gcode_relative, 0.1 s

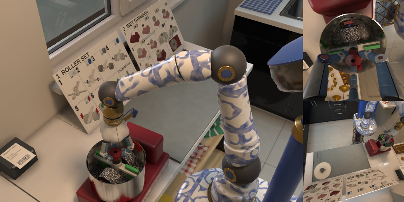R 433 129 1090, -1 2 -100, -80 60 2, 31, tips 0 -22 145, 19 11 146, -22 13 146. Base. Camera -41 657 1961, 40 -62 -67, -84 -55 1

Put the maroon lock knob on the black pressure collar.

G91 G1 X-0.5 Y0.2 Z0.0 A0.0 B-0.1 C-12.3 S15.7
